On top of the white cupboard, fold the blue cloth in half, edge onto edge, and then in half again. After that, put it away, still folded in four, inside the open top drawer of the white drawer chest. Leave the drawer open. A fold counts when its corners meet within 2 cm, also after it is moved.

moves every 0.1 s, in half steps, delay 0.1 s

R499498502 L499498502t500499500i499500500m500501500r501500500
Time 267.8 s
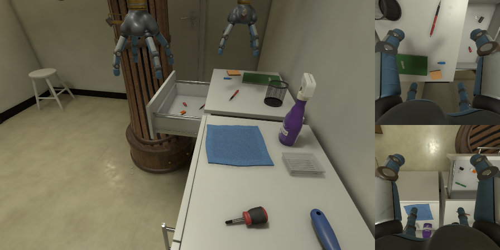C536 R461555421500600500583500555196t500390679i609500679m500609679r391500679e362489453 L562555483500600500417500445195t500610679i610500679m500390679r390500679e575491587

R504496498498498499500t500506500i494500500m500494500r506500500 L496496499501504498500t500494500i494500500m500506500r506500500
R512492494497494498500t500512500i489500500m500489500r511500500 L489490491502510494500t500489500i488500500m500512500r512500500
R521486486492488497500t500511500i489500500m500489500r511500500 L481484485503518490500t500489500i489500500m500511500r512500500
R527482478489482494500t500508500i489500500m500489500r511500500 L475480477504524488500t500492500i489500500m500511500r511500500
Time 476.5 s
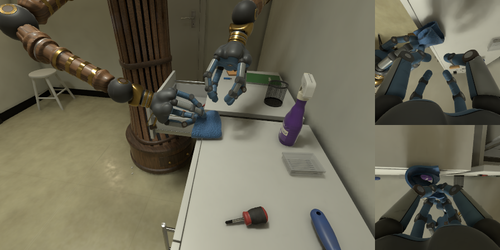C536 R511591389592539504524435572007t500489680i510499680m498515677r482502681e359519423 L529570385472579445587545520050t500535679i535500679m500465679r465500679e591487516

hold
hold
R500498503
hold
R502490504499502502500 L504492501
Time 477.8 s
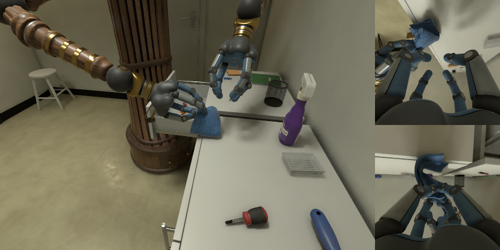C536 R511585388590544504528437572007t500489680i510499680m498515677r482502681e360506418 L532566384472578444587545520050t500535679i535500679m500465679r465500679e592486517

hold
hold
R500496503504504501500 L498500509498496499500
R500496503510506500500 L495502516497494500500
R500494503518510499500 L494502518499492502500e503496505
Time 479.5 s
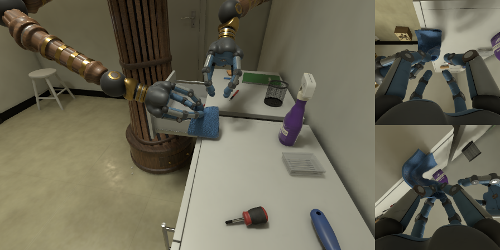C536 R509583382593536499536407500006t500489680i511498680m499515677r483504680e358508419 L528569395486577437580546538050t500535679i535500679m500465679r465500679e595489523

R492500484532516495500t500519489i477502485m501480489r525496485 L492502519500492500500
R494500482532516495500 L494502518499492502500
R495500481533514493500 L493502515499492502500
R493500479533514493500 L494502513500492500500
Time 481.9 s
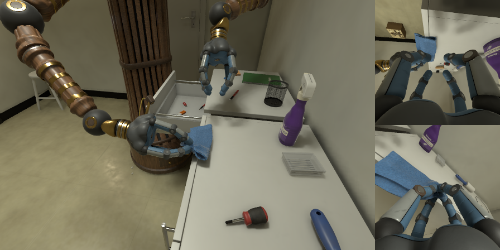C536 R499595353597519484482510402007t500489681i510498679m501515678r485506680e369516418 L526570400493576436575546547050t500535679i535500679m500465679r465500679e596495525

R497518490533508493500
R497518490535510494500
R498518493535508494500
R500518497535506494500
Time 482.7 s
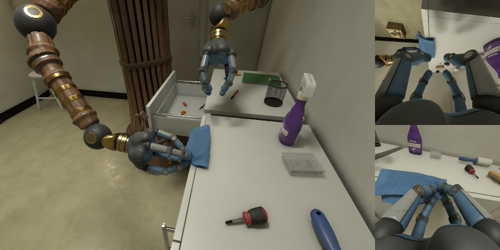C536 R498603348597517484476560423007t500489681i510498679m501515678r486507679e379519417 L526570400493576436575546547050t500535679i535500679m500465679r465500679e596495525

R500504503514504498500
R500502503t500521487i475503483m499477487r524493484
R500502503t500524485i471503479m499473483r528493480
Rt500527482i467503475m499469479r532493476
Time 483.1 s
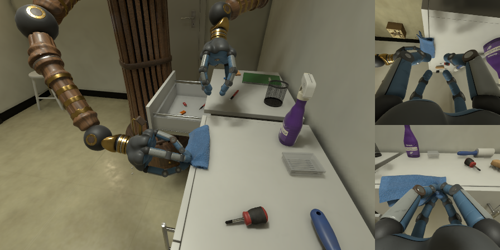C536 R498604348597517483476569432007t500489681i510497679m501515678r486507679e380519417 L526570400493576435575546547050t500535679i535500679m500465679r465500679e596495525

Rt500530479i463503471m499466475r536493472
Rt500533476i460503466m499463471r539493468
Rt500535474i457503462m499459467r542493464
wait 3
L497502498500492500500t500498500i498500500m500502500r502500500
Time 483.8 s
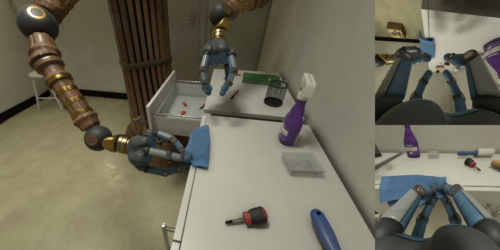C536 R498604348597517483476570432005t500489680i510497679m501514677r487507678e380520417 L526570400493576436575546547050t500535679i535500679m500465679r465500679e596495525

L493506492500482500500t500492500i495500500m500508500r507500500
L489508489500474500500t500490500i495500500m500505500r510500500
L490510484498468499500t500495500i495500500m500505500r505500500e464530462
L488512483498466499500t500496500i494500500m500505500r504500500e458532457
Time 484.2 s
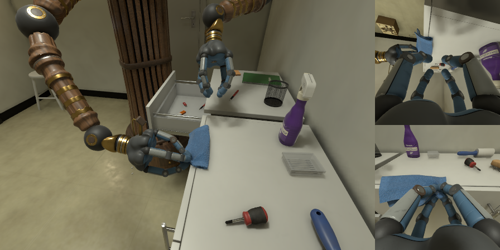C536 R498604348597517483476570432005t500489680i510497679m501514677r487507678e380520417 L525572398503576435567546557037t500527679i531500679m500471679r472500679e592500521

L486512482498466499500t500499500i499500500m500501500r501500500e455530454
L486512482498464499500t500494498i493500497m500507497r508500497e452526452
Rm499460468 L489512481498464499500t500499500i497500500m500502500r501500500
L489512481498466499500t500497499i493500498m500506498r505500498
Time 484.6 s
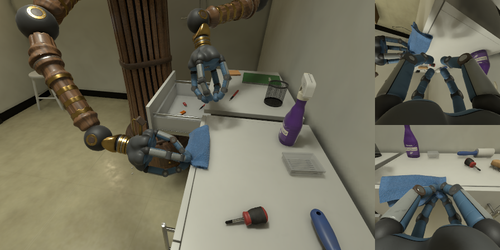C536 R498604348597517483476570432005t500489680i510497679m501514677r487507678e380519417 L523575393520576438550547573027t500523678i525500678m500476678r477500678e583506512

L486512482498466499500t500502501i500500501m500499501r498500501
L486510482498466499500r498500501
L486510482498466499500
L489512481498466499500e435510454
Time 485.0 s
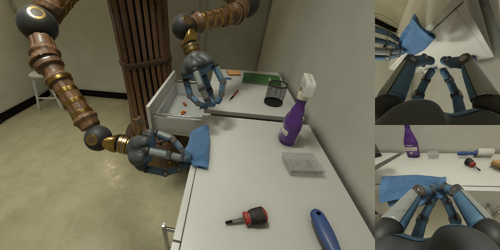C536 R498604348597517483476570432005t500489680i510497679m501514677r487507678e380519417 L520578389536575445530547583028t500524679i523500679m500476678r476500678e570511502

L488512480498466499500i501500500e430506453
L489516479498466499500
L489526476498466499500
L491536470498468499500
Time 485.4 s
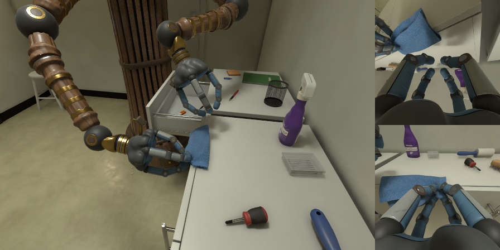C536 R498604348597517483476570432005t500489680i510497679m501514677r487507678e380519417 L518582384549575456507547588029t500524679i524500679m500476679r476500679e555513493

L490546467500470500500
L494550475500476500500
L496544486498486499500
L499536494e463508492
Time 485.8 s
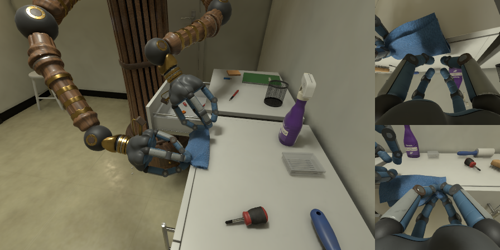C536 R498605348597517483476570432005t500489680i510497679m501514677r487507678e380519417 L517592378558575468488547588029t500524679i524500679m500476679r476500679e536517485

L500526500497500500500
L502512501
hold
hold
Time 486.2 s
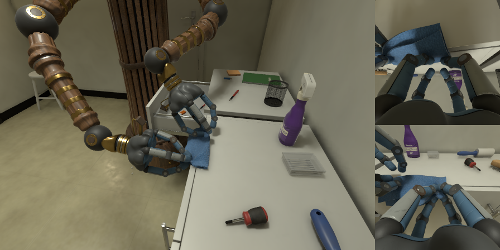C536 R498604348597517483476570432005t500489680i510497679m501514677r487507678e380519417 L517597377558574468487548587029t500524679i524500679m500476679r476500679e531519485

hold
Lt500501500
hold
hold
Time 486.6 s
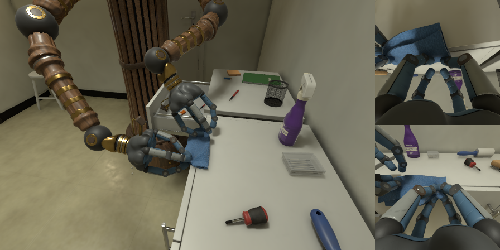C536 R498604348597517483476570432005t500489680i510497679m501514677r487507678e380519417 L516597377558575467487548587029t500524678i524500678m500476679r476500679e532519485

Lt500502501
L500502503
L500504503
L500504503
hold
L506502502500502500500
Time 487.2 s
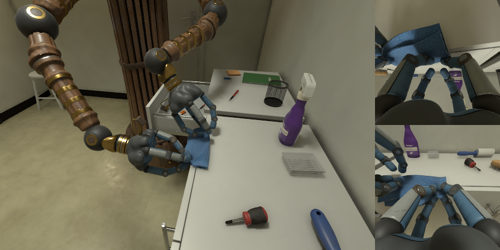C536 R498604348597517483476570432005t500489680i510497679m501514677r487507678e380519417 L516598377558574467488548587028t500524678i524500678m500476679r476500679e531519485

L514502501500504500500
L522502502500506500500t500503502i501501501
L524502501499506502500
L524502501499506502500t500504502i502501501
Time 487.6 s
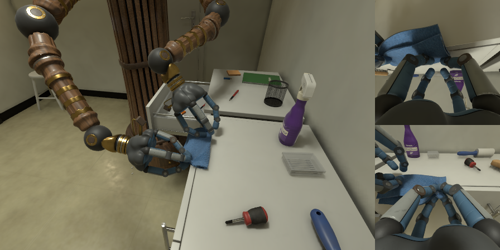C536 R498604348597517483476570432005t500489680i510497679m501514677r487507678e380519417 L519598377557575465491548587028t500523678i524500678m500476679r476500679e534519486

L522504502500506500500
L514504501
Lt500505502
L505502504
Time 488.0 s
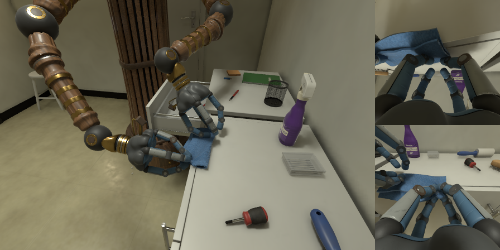C536 R498604348597517483476570432005t500489680i510497679m501514677r487507678e380519417 L522598376556575464493548588028t500523678i524499679m500476679r476500679e538519487

hold
Lt500505502
R500498503500500500500 Lt500506502i501502501
hold
hold
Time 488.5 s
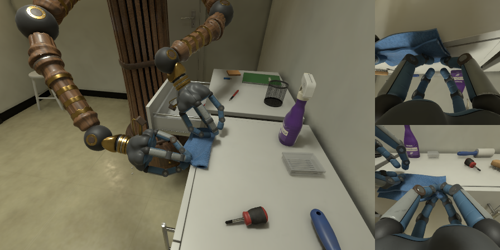C536 R498604348597516483476570432005t500489680i510497679m501514677r487507678e380519417 L523598376556575464493548588028t500524678i525499679m500476679r476500679e539519488

Lt500506503
hold
R500498503500500500500
hold
Li501502500
hold
R500500503499500502500t500532476i460503466m499463471r538493468
R500502503t500510489i484503485m499484487r516493485
R498504503499500504500t500479499i520503498m499517499r482493498
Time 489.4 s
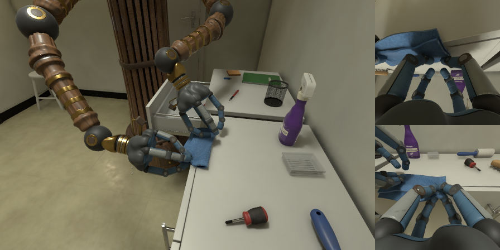C536 R498604348597516483477570433006t500489680i510497679m501514677r487507678e380520417 L523598376556575463493548588029t500524679i525500679m500476679r476500679e539519488

Rt500469499i534504501m498534502r465493501
Rt500466502i536504502m499537504r461494504 Li502502501
Rt500479500i527501502m500524503r475498503 Lt500506503
Rt500492500i512500501m500508501r492500501
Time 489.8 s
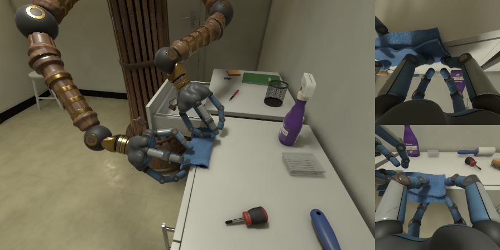C536 R498605348597518483475570432071t500455679i542500678m500546678r454500678e380519417 L523598376556575464493548588029t500524679i525500679m500476679r476500679e539519488

Ri503500500
R502498501m500498500r502500500
Ri499500500
R500500503m500499500r501500500
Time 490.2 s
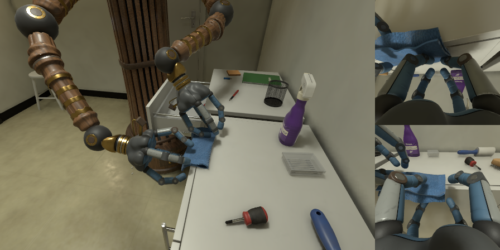C536 R498605348597518483475569432079t500451679i549500678m500549679r451500679e380519417 L523598376556575464493548588029t500525679i525500679m500476679r476500679e539519488

hold
hold
R500500503 Lt500506502
hold
hold
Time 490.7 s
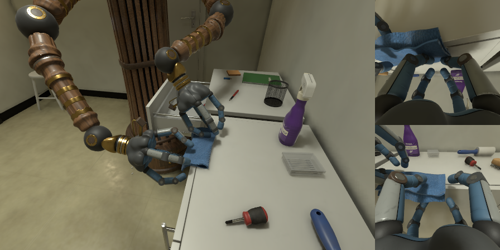C536 R498606348597518483475569432078t500451679i549500679m500549679r452500679e380520417 L523598376556575464493548588029t500525679i525500679m500476679r476500679e539519488

R500498503
R499500504 L502504504
hold
R500500503
hold
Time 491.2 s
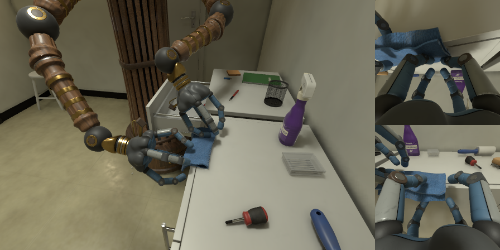C536 R498606348597518483475569432078t500451679i549500679m500549679r452500679e380520417 L523598376556575464493548588029t500525679i525500679m500476679r476500679e539519488

R500500503
R492500504
R475500506499500502500
R458500508495498503500
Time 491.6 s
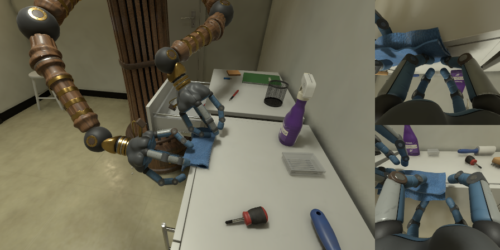C536 R497607348597518483475569432078t500451679i549500679m500549679r452500679e380520417 L523598376556575464493548588029t500525679i525500679m500476679r476500679e539519488

R446500511488496506500
R446500511471494511500
R465498506438486515500
R485498503412478518500 Li502501501
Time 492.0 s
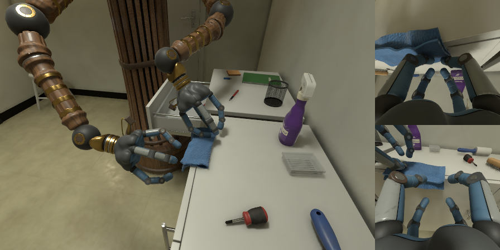C536 R486607350596521483474560424078t500451679i549500679m500549679r452500679e371518418 L523598376556575464493548588029t500525679i525500679m500476679r476500679e539519488

R494498501404476519500 Lt500506503
R494496501403476520500
R493498502403476520500
R493498502404474519500
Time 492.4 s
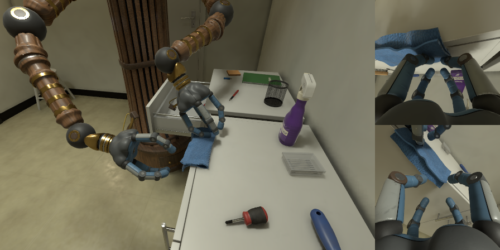C536 R484607350596524484486491401078t500451679i549500679m500549679r452500679e366521422 L523598376556575464493548588029t500525679i525500679m500476679r476500679e539519488

R494498501404474519500
R496498502403476520500
R499498504404476521500
R500498503404476521500
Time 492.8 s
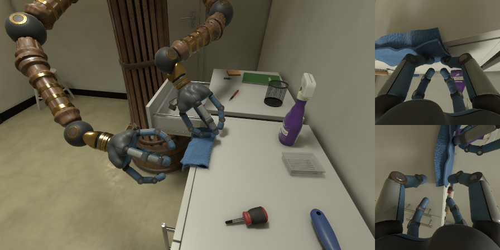C536 R482608350595527483510425434078t500451679i549500679m500549679r452500679e362525426 L523598376556575464493548588029t500525679i525500679m500476679r476500679e539519488

R500498503404474521500
R500498503406476523500
R502500504406476523500
R502500504405476524500
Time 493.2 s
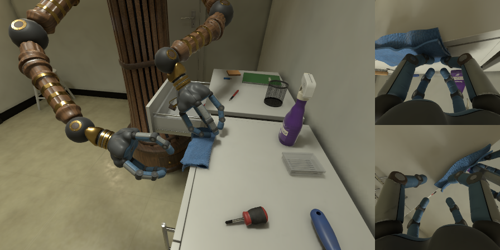C536 R482608349593530480532405505078t500451679i549500679m500549679r452500679e358530431 L523598376556575464493548588029t500525679i525500679m500476679r476500679e539519488

R502500504405474524500
R503500505406474525500
R507500508407474528500
R507500508408474529500 Lt500506502
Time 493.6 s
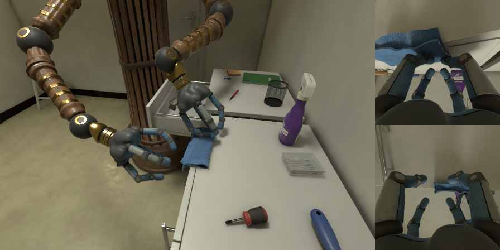C536 R482608350591533476540443572078t500451679i549500679m500549679r452500679e356537437 L523598376556575464493548588029t500525679i525500679m500476679r476500679e539519488

R507498508408472529500
R508498509408472532500
R508500509410474531500
R507500508417476528500
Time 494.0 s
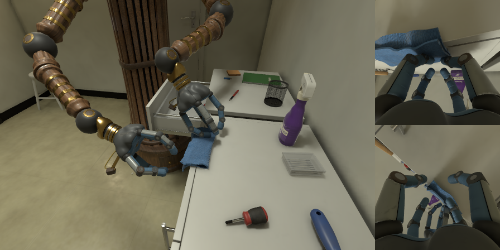C536 R484609351589536470526515595078t500451679i549500679m500549679r452500679e355542442 L523598376556575464493548588029t500525679i525500679m500476679r476500679e539519488

R505500507430480524500
R503498505449486516500
R503500502477494507500
R502498501 Li502500501
